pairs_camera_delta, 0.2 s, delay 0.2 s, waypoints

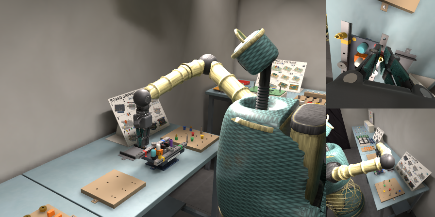R -99 169 1579, 0 95 32, -81 -19 55, 11. Base. Camera 783, 0 -95 -32

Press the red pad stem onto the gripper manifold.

position x=-7 y=+15 z=-5 rotation rx=-0.2 ry=+0.3 rz=+0.2 grip=-11 | base forward=+1 left=+0 turn_left=+0.0
